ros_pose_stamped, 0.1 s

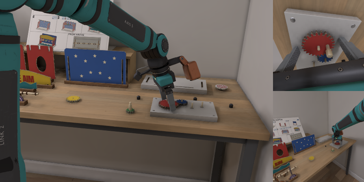R 648 -249 818, 16 -25 -96, 85 53 0, 96. Camera -252 -441 1210, 88 31 -36, 34 -94 2
pose: {position: {x: 0.6478, y: -0.2493, z: 0.8177}, orientation: {x: 0.479, y: 0.865, z: -0.071, w: 0.132}}
gripper: {position: 0.0963}

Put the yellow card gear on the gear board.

pose: {position: {x: 0.6406, y: -0.2111, z: 0.8404}, orientation: {x: 0.460, y: 0.876, z: -0.068, w: 0.133}}
